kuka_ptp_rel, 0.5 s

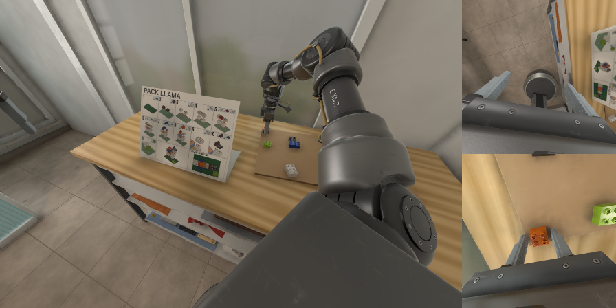R joints -55 134 11 67 -47 40 75, 529 -634 30, 0 -1 -100, -58 81 -1, 47. L joints 135 -5 -147 51 -82 70 126, 608 169 302, 0 0 -100, 0 -100 0, 110. Torso joints 607. Base. Head -39 43. Camera 114 -52 488, 57 -46 -68, -63 -78 0

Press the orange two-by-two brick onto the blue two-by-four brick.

R: PTP_REL {A1 0.06, A2 -0.01, A3 -0.05, A4 -0.01, A5 -0.05, A6 0.06, A7 -0.03}
R: GRIP(0.0)
L: PTP_REL {A1 0.03, A2 0.07, A3 0.12, A4 0.07, A5 -0.06, A6 -0.10, A7 0.00}
